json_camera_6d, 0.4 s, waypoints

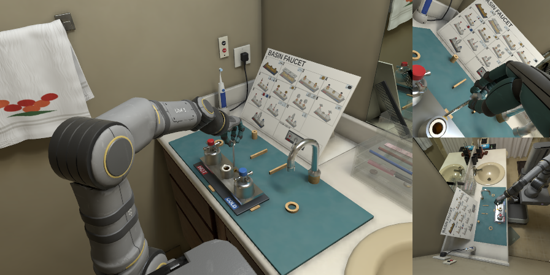R 78 10 856, 19 70 69, 68 -60 42, 9, tips 12 27 104, 21 47 106, 5 49 105. Base. Camera 630, -11 -83 -54
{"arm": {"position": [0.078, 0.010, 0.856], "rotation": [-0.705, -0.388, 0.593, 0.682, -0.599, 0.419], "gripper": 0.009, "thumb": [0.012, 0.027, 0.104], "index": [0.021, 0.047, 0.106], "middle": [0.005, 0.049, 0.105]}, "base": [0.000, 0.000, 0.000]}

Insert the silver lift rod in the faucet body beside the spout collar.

{"arm": {"position": [0.079, 0.021, 0.863], "rotation": [-0.705, -0.388, 0.593, 0.682, -0.599, 0.419], "gripper": 0.000, "thumb": [0.014, 0.036, 0.102], "index": [0.019, 0.041, 0.103], "middle": [0.005, 0.046, 0.103]}, "base": [0.000, 0.000, 0.000]}
